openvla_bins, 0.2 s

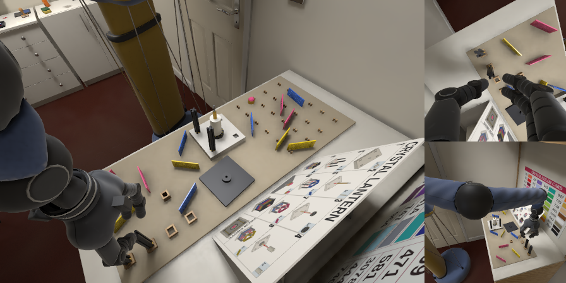R -167 170 410, 4 55 84, -8 -83 55, 27, tips 0 -25 176, 15 24 178, -15 24 178. Base. Camera 1472, -7 -61 -79

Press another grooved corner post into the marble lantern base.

127 136 130 128 128 128 45 128 128 128 128 128 128 128 128 128 128 128 128
